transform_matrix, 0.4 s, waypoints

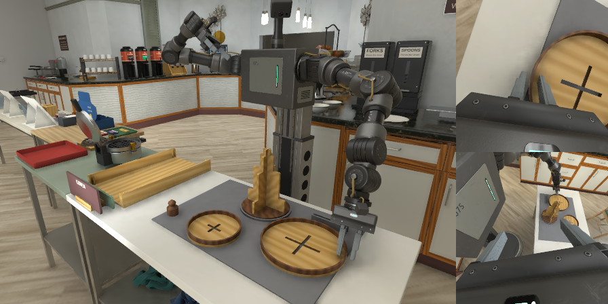R 330 -92 554, -10 78 -62, 89 34 29, 110. L 535 692 34, 40 10 -91, 30 -95 2, 25. Base. Camera 1197 986 561, -60 -73 -33, -77 64 -2
right matrix: -0.438 0.893 -0.102 0.330 0.522 0.345 0.780 -0.092 0.732 0.289 -0.617 0.554; gripper: 0.110
left matrix: 0.865 0.298 0.403 0.535 0.280 -0.954 0.104 0.692 0.416 0.023 -0.909 0.034; gripper: 0.025
base: 0.000 0.000 0.000

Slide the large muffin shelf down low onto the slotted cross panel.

right matrix: -0.439 0.893 -0.102 0.329 0.521 0.345 0.781 -0.093 0.732 0.289 -0.617 0.553
left matrix: 0.864 0.300 0.405 0.537 0.281 -0.954 0.107 0.693 0.418 0.022 -0.908 0.029
base: 0.000 0.000 0.001
